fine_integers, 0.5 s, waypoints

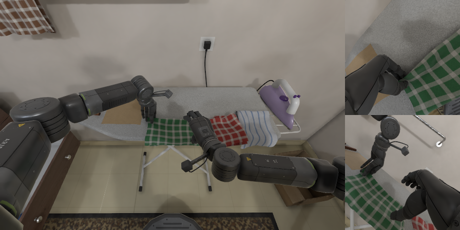R 434 -69 985, 58 19 -80, 76 24 61, 81, tips 15 -1 125, 21 94 126, 4 95 125, -13 96 121, -27 93 108. L 548 100 902, -37 3 -93, -93 5 37, 0, tips 15 -39 124, 22 -53 126, 4 -54 125, -12 -47 122, -28 -51 109. Base. Head 0 49. Camera 71 -1 1484, 66 0 -75, 0 -100 0
43365,-6915,98514,15734,21543,7325,8082,1458,-145,12465,2090,9422,12582,414,9451,12524,-1286,9570,12148,-2676,9304,10771,54802,9961,90172,19595,-20786,-4032,0,1515,-3913,12396,2183,-5261,12610,371,-5385,12541,-1234,-4665,12158,-2775,-5124,10884,0,0,0,4,8484

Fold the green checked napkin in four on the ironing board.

40125,-1724,95678,13676,19883,10353,8069,1466,-136,12468,2086,9438,12579,419,9467,12525,-1281,9586,12147,-2813,9601,10678,54810,9972,90158,19589,-20785,-4030,6,1601,-4502,12166,2009,-4624,12381,434,-5153,12423,-1233,-4702,12157,-2776,-5189,10950,-2,-1,-1,4,8473
